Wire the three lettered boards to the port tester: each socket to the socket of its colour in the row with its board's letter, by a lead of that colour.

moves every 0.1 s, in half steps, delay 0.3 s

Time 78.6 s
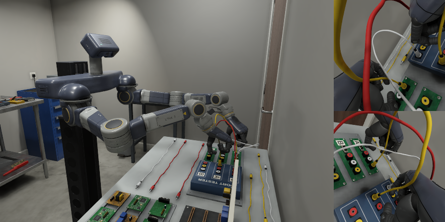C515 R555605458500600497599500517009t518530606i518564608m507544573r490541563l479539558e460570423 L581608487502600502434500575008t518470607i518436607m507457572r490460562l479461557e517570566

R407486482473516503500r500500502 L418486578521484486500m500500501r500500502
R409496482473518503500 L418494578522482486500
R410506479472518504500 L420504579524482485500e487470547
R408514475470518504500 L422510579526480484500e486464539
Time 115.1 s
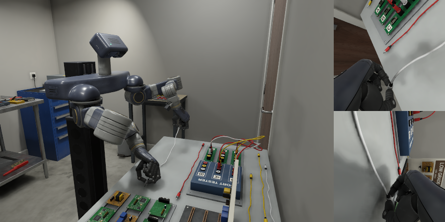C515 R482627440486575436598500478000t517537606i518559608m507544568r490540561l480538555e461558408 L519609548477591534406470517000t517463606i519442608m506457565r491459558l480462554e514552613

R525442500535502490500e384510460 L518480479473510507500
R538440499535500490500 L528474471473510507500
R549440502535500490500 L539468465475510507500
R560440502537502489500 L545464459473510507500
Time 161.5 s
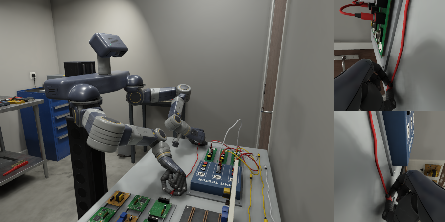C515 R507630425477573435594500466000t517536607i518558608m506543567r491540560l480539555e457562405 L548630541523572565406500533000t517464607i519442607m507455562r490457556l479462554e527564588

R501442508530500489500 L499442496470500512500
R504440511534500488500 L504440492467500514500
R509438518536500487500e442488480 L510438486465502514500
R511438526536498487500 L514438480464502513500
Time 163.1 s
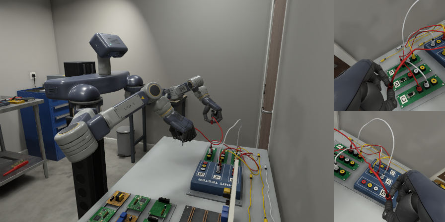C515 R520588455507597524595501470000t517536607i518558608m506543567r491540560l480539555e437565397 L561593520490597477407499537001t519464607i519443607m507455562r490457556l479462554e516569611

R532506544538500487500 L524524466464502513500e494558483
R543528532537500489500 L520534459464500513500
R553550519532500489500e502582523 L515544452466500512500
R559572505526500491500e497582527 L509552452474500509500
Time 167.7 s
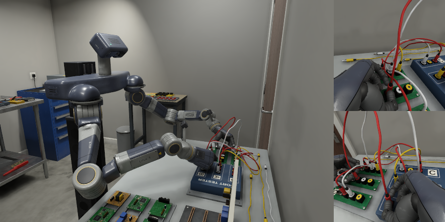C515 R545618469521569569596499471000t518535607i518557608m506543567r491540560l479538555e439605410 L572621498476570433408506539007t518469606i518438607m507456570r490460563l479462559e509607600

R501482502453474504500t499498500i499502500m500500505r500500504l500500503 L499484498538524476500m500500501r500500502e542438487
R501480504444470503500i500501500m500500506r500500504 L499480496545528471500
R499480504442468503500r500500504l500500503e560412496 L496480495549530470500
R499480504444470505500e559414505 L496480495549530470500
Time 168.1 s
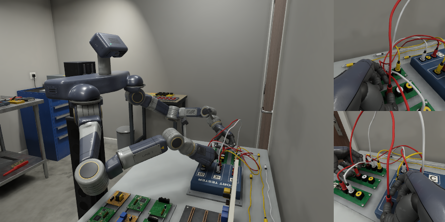C515 R545616468515579560598497480007t518530607i518562608m506543568r491540560l479539555e443598408 L572619499477580444412507547010t517471606i517435608m506456573r490460565l479461559e513600600

R498484505446472504500m500501501e553424513 L497482497545526471500
R498488505456476503500 L497486499534522477500
R499490503471484502500 L497490499524516483500
R499494503485492501500 L497496499514508491500
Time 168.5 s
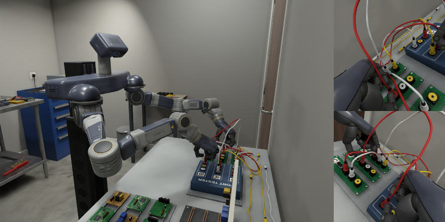C515 R545613468502597524600496504008t518530607i518563608m506543573r491540565l479539559e456580406 L572616499488597480426505567009t517470606i517435608m506456574r490460566l479461559e522584595

hold
hold
hold
hold
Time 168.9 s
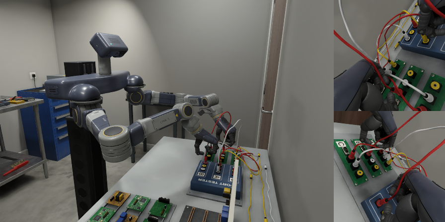C515 R545611467499600500598501518009t518530607i518563608m506544574r491540566l479539559e462571409 L573614500500600501435499576009t517470606i517435608m506456574r490460566l479461559e525577590

hold
R497504499t500505499i500495500 L496502501498500501500t500497500i501506500
R499508498499500498500 L496506501
R499506498t500504500i500495500 L498504501497502499500t500497500i501506499
Rt500502500i501495500 L498502501t500497500i501506499
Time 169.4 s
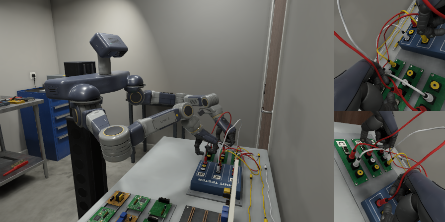C515 R545611467499600500598501518009t518530607i518563608m506544574r491540566l479539559e462571409 L573614500500600501435499576009t517470606i517435608m506456574r490460566l479461559e525577590

Ri501495500 L498500501500500500500i500505500
Rt500502500i501495500 Lt500498500i500505500
R496502501t500502500i500495500 L498500501t500497500i500505500
R494506502t500503500i499500500 L496506501t500497500i500503499
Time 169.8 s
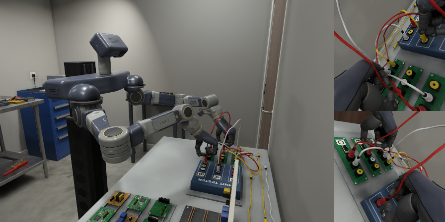C515 R545612467500600500598500518001t518535606i518558608m506544574r491540566l479539559e462572409 L572615500500600499435501576002t517466607i519443608m506456574r490460566l479461559e525578591

R496514501t500501499i500498499 L496514501t500500499
R498524501t500504498i501494497m500500497r499500498l500501498 L498524501t501497498i501504497m500500499r500500498l500499499
R498530501t501504498r499500497l501500497 L499528503t501495497i501506497m500500497r500500497l501500497
R497538499m500500497l501501497 L499536503r500500497l501500497
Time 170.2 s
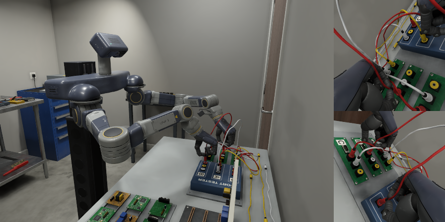C515 R545613467500600500598500518000t517536607i519554609m506544574r491540566l479539559e462572409 L572616500500600499435500576000t517464607i519446609m506456574r490460566l479461559e525578591

R497546499m500500497r500500497l501501498 L499544503m500500497r500500497l501499497
R497554499m500500497r500500497l501501498e496518499 L499552503m500500497r500500497l501500498e496516501
R497554499 L501552502t501496500m500500497r500500497l500500498
Rm500500497r500501497l500500498
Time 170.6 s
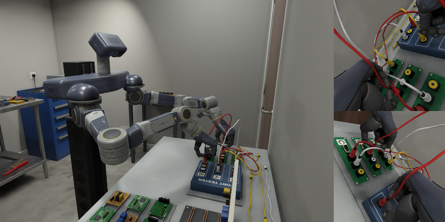C515 R545614468502600500598498518000t517536605i519554606m506544571r490540563l479539557e461574409 L572617499501600498435502576000t517464605i519446606m506456571r490460563l479461557e524580591

Lm500500497r500499497l500500498
Rm500500497r500501497l500500498
Lm500500497r500499498l500499498
Rm500500497r500501498l500501498 L497542503
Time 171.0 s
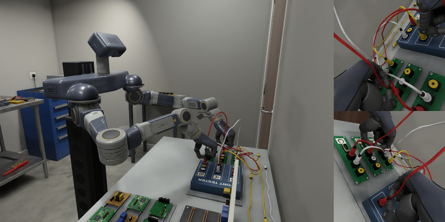C515 R545616467503600501598497517000t517536603i519555605m507544568r490541560l479540554e461575409 L573619499502600498435503576000t517464604i519445605m506456568r490460560l479461554e524580591

R494542502 L497540503m500499498r499499498
R494526502 L497524503
R494510502 L497508503m500499498r500499499l500499499
R494492502 L497490503
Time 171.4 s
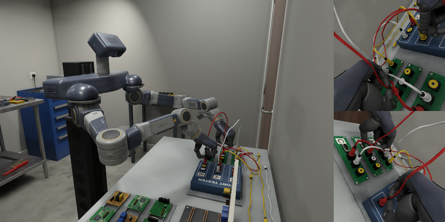C515 R545616467503600501598497517000t517536603i519555605m507544564r490542557l479541552e461575409 L573619499502600498435503576000t517464604i519445605m506456565r490459557l479460552e524580591

R494480500 L495478504r500499499
R494478500m500501500r500501499l500501500 L494478502l500499500
R492484503t501505498 Lm500500501r499499500
Ri501495497 Lt501496498i501505497
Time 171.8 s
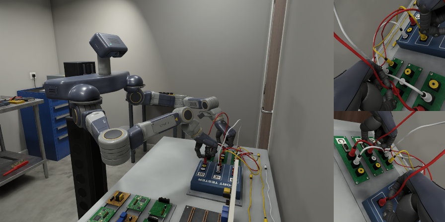C515 R545615467500600500598500518000t517536606i519553607m507544563r490542556l478541551e462574409 L573618499500600499435500576000t517465606i519447607m506455562r490458556l478459551e525579591

Ri501494496 L494494502
Rt500504498 Li501506497
Lt500496498
hold
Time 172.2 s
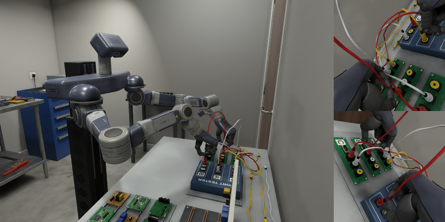C515 R545612467500600500598500517000t518539606i519553609m507545563r490543556l478542551e462572409 L573616500500600500435500576000t518463606i519447608m506455563r489457556l478458551e525578591

R493490498t501500499i501498497m500500502r500499502l501499501 L498488505t500499499i500502498m500500502r500501502l500501501
R491482493t500494501i499506499m500499507r500498506l501498505e494488494 L500480511t500504500i499494498m500501503r500501503l501502505
R488470485t500490502i499511499 L500468519t500508502i499489499m500501509r501502508e500484511
R485460476i499511500m500499508r500499507 L502460529499496498500t500508502i499489499m500501508e498478518
R475446464500506500500t500495500l500500502 L503446545499492496500t500505500i499494500l500500502e492474532
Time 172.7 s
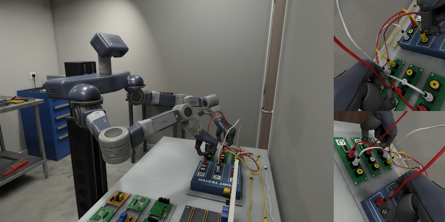C515 R545612467500600500598500518000t517539606i519553609m507545563r490543556l478542551e461572408 L573615500500600500435500576000t517462606i519447609m506455564r489457557l478458551e525578591

R463434454500510500500m500500504r500499503 L500436559497488497500m500500502r500500502l500500502
R448432448500514500500r500500502l500500502 L494428572495480493500m500500502r500500502
R437440448500516500500e445472475 L483428578495476491500l500500502
R433458447500518500500e433480473 L480430581495474491500r500501501
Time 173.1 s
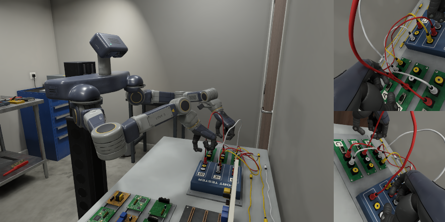C515 R541603461500600500599500516009t517530607i518565608m507543573r490541564l479540556e457567405 L573606507501600499433502574009t517470607i518436607m506456572r490459564l478460556e524573596

R433476447501516502500i500499500l500499501e433492477 L479430579495476491500
R433490447501516502500e427500479 L478432578495478491500l501501501
R432494445500516500500 L478430578495478493500
R430498446500514500500l501500501 L477428580495478493500
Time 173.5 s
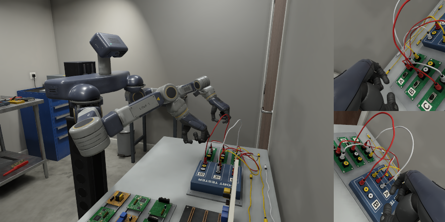C515 R529590450501600500600499504010t517529607i518565608m507543574r490540566l478540558e444562399 L571590523508600496422509562010t517471606i518435607m506457574r490459566l478460559e517568610

R431502448501514502500 L477428578495478493500e458472542
R431504448501514502500 L478428578495480493500e456470539
R433504447500514500500 L478430578495480493500e457474534
R433506449500514500500 L478432576495480493500e457476530
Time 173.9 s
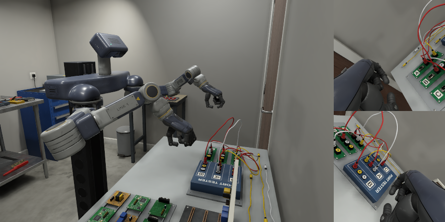C515 R514589438501600500600499493010t517529607i518564608m507543574r490540566l478539559e427563395 L567575540515599494413516547010t517471606i518435607m506457574r490460566l479461559e508563621

R437506452500514500500 L478432571497482492500
R448506461499510503500 L482446557498486494500
R462504471499506503500 L487462541499490496500
R482504485500504500500 L495480523499494498500
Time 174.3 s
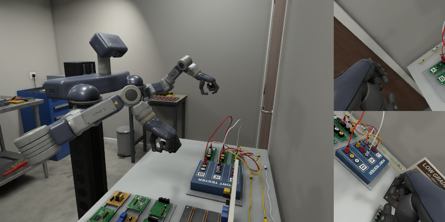C515 R499590426501600500598499482010t517529607i518564608m507543574r490541566l479539560e408568396 L563560557522597493408523532010t517471606i518435607m506457574r490460566l479461559e498557630

R494502496
hold
hold
R498498501
